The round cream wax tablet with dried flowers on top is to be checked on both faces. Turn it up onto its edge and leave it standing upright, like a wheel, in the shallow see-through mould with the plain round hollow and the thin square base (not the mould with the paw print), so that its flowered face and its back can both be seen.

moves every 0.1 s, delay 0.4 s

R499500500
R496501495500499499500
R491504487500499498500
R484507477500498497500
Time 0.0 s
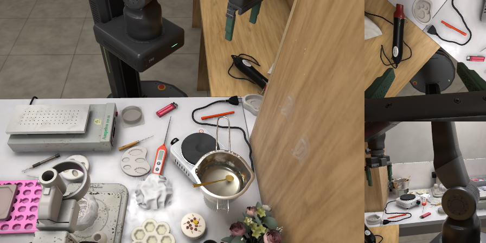C552 R550632441500600500431500428110e490529496

R479510468500497497500
R476512462500497496500
R474513460499497496500
R472513459498496497500
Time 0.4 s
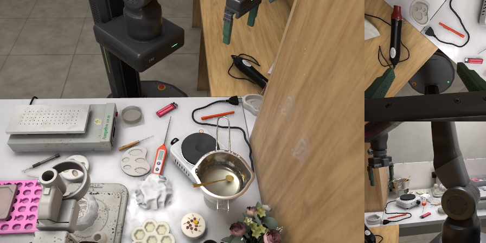C552 R546634436503600500432502426110e489529494

R473514459498496497474
R473514458498497497500
R473513458497497498500
R473513458496496498500
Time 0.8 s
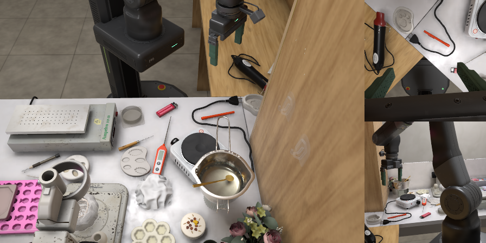C552 R533641416509600500437505422110e490531485

R473514459496497498500
R473514459496497499500
R473513459496497499500
R473513458495497498500
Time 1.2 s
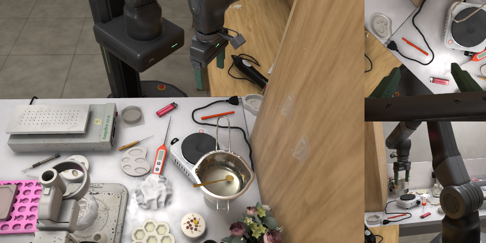C552 R523646399513599497441505419084e491535473

R473513458495497498500
R474514458495497499500
R476514458495497498500
R478514457495496497500
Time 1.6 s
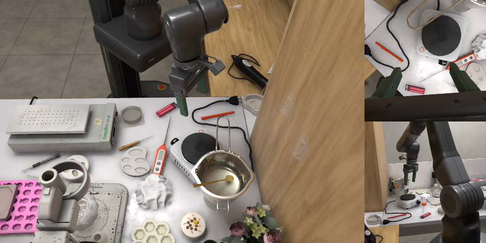C552 R509653377516598491446501416084e489541459

R479515456495496497500
R483516456495495496500
R487517456496494495500
R494518455496493494500
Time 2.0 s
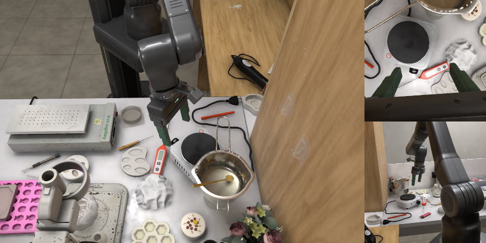C552 R499660358520597486451498413084e485549445

R502519455496491493500
R511520460497490491500
R520521465498489490500
R525521472499490491500
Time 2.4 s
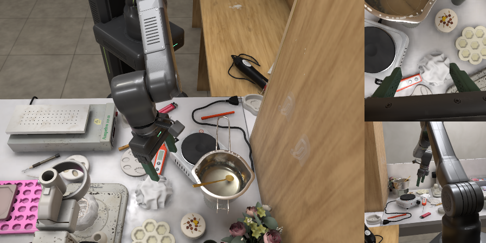C552 R494667340528594483458496409084e481563429

R524521479499492493500
R520520485499494495500
R516519490500496496500
R513516494500498498500
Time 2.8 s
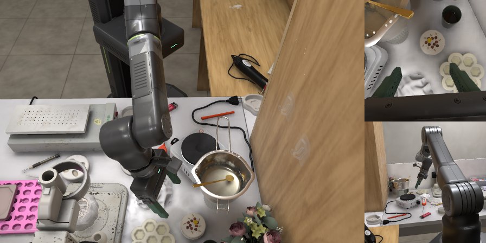C552 R502677323543589487473499404084e481582415

R509513497
R506507499
hold
hold
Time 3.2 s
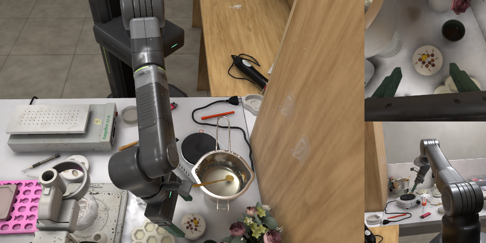C552 R509686318549587490480500402084e483596409

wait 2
R500499502
R500498502
R500498502
hold
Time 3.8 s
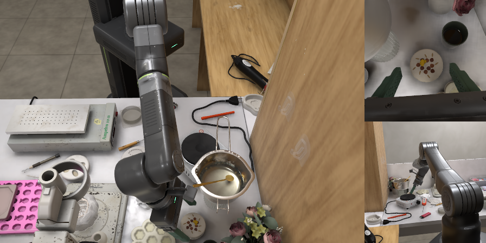C552 R511688317549587490479500402084e484598409

hold
R500500501500500499494
R503506499
R506513497500499500500
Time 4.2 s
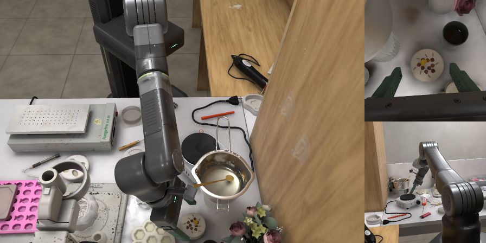C552 R511688318549587490479500402084e484597409

R507514498
R505509499
R502503500
hold
hold
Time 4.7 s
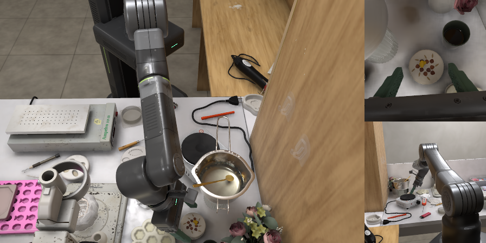C552 R513692316549587491480500402078e485602407

R500499501500500499492
hold
hold
R500498502500500500492
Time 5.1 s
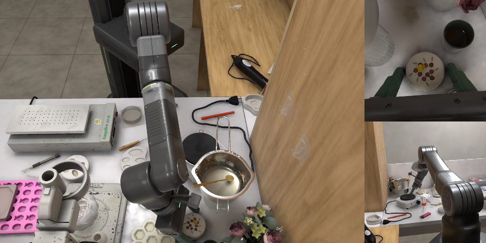C552 R513694316549587490480500402078e485603407

hold
R500499501499500500492
hold
hold
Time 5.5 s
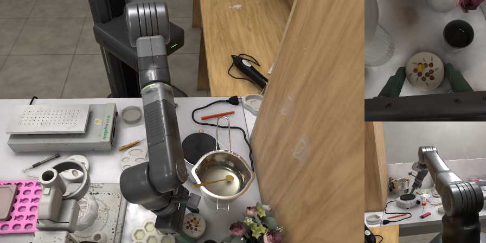C552 R513694316550586491480501402064e485603407

R497494502
R492485503500500500492
R486474504500501501500
R480465505499502502500
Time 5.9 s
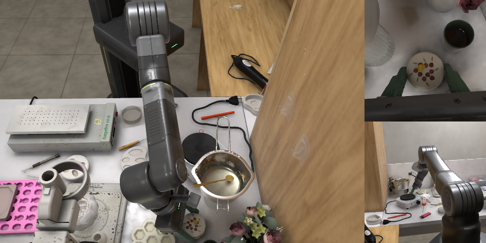C552 R513694316550586490480500402063e485603407

R477465511499502505500
R476472519499502511500
R478481526499500515500
R481487531501497517500
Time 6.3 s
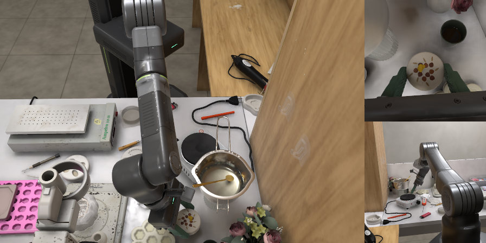C552 R508684317548587489479499402063e482594410

R483491533502496518500
R484492534502495518500
R485492534502494518500
R485492533502494518500
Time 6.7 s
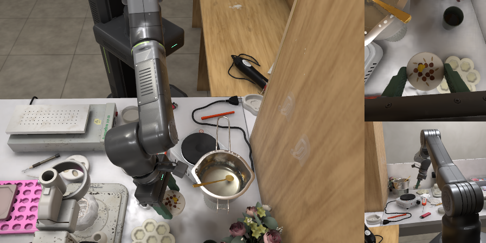C552 R498675328531594488480494402063e483578418

R485494533501495519500
R486496533501495519500
R487497533502495518500
R487498532502495518500
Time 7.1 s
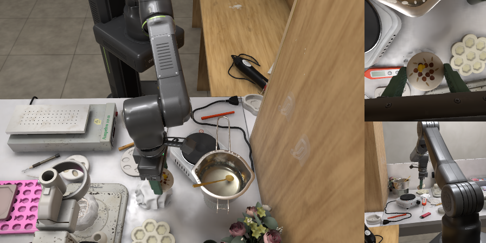C552 R491672342505600492490493401063e487567427

R487500532501496518500
R488501532501496518500
R488502532501496518500
R489503532501497518500
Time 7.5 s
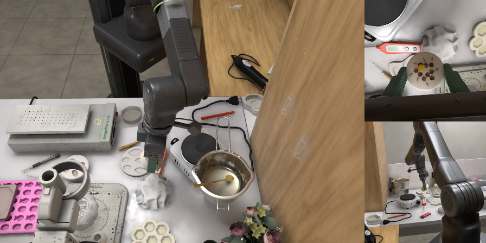C552 R485671356478597493499493400063e491560434

R489505532501498518500
R490506531501498518500
R491506530500498518500
R492506529500498517500
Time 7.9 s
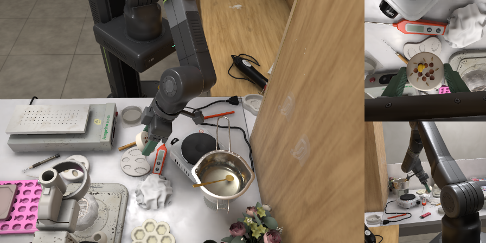C552 R479672369453588493506495400063e496557439

R493505526500499514500
R493505522500500512500
R495505518500500511500
R496504515500500509500
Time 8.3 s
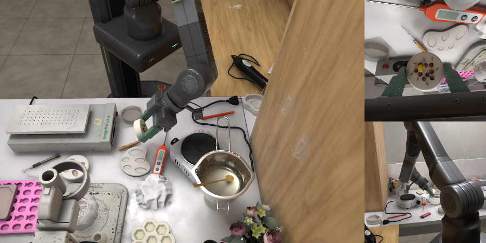C552 R475676384429570491511498401063e503559439

R497502511500500506500
hold
hold
hold
